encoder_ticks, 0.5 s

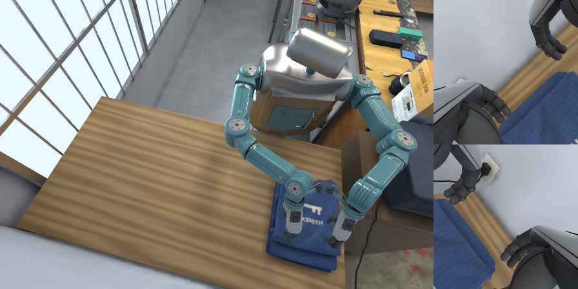R joints 104 13 -83 65 65 -78 50, 665 -61 177, -10 0 -99, 99 5 -10, 47, tips 15 16 124, 21 77 125, 4 78 125. L joints 105 18 -85 65 71 -73 40, 673 93 178, -11 2 -99, -98 16 11, 47, tips 15 -16 124, 21 -78 125, 4 -78 125. Torso joints 229. Base. Camera 845 -343 1045, -49 -1 -87, -9 100 4
3229,2194,1106,2784,2793,1165,2617,47,15,16,124,21,77,125,4,78,125,3244,2248,1081,2783,2861,1218,2499,47,15,-16,124,21,-78,125,4,-78,125,229,0,0,2048

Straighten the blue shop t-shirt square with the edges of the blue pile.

3230,2200,1107,2793,2793,1163,2620,47,15,16,124,21,77,125,4,78,125,3245,2247,1080,2786,2860,1216,2503,47,15,-16,124,21,-78,125,4,-78,125,229,31,81,2009
